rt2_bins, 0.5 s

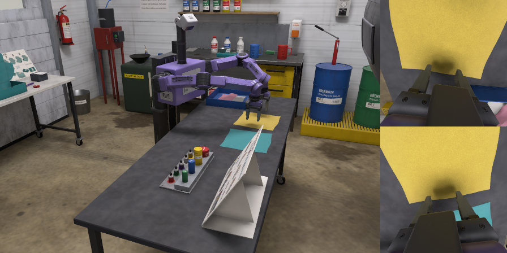R 552 86 55, -1 0 -100, 98 18 -1, 60. L 518 283 55, 0 0 -100, -98 -18 0, 60. Base. Camera 1372 -1625 817, -56 72 -40, 79 61 -2

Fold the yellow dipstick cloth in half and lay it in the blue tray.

0 129 129 106 128 127 130 93 127 128 106 127 127 130 93 128 128 128
